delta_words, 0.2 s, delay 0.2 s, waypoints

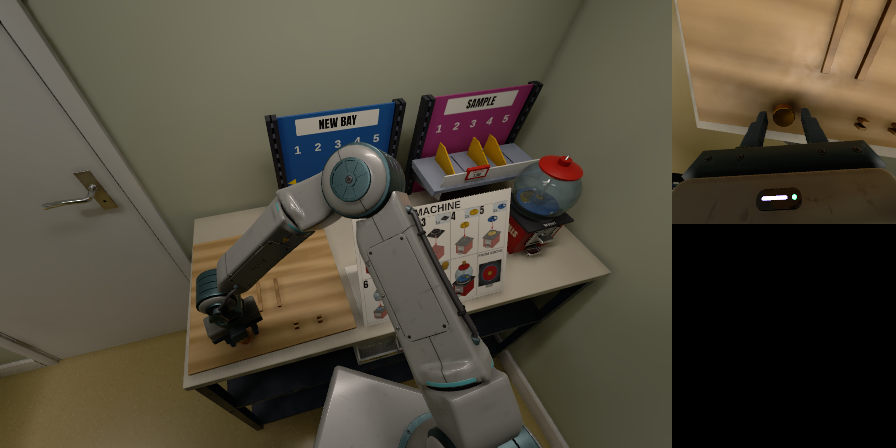R -226 725 272, -1 100 1, 86 0 51, 48. Base. Head 15 49. Camera 766, 0 75 66, 100 0 0

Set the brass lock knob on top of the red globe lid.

R down 8 tipaway 0 B500500500 E500500
